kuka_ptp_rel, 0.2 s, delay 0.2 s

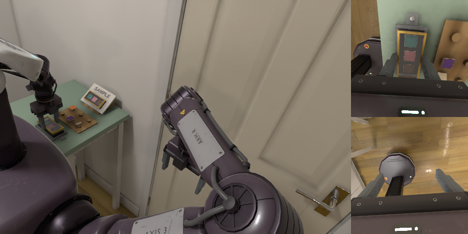R joints -20 139 45 122 -73 45 157, 391 -210 1097, 0 0 -100, 0 -100 0, 110. L joints -12 132 -19 120 -41 20 39, 355 436 902, 0 0 -100, 100 4 0, 51. Torso joints 688. Base. Camera -35 -396 1663, 68 40 -61, 60 -78 17

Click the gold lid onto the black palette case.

L: PTP_REL {A1 -0.64, A2 -0.40, A3 0.09, A4 -0.11, A5 0.20, A6 -0.59, A7 -0.03}
L: GRIP(36.4)
